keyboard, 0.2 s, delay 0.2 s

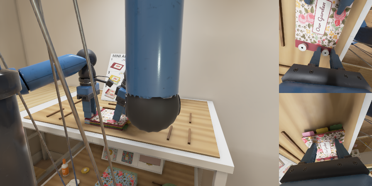R -77 272 609, -32 94 11, -31 0 -95, 60. L -203 271 615, -1 100 0, -23 0 -97, 32. Base. Camera 316, 0 28 96, 100 -1 0

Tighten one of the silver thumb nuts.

L> q13 x15
